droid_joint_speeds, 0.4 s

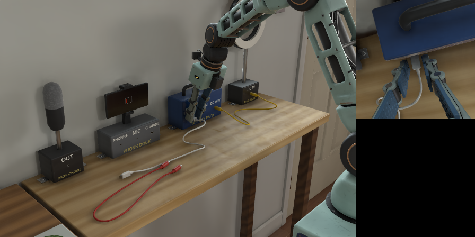R joints -9 23 -20 101 18 39 -20, 599 -56 56, 34 1 -94, 0 -100 -1, 26. Torso joints 249. Base. Camera -254 838 575, 66 -64 -40, -70 -72 -1

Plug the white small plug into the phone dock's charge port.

[-0.11, -0.21, 0.03, 0.08, -0.11, 0.11, 0.00, 0.81, 0.000, -0.001, 0.000, 0.000]
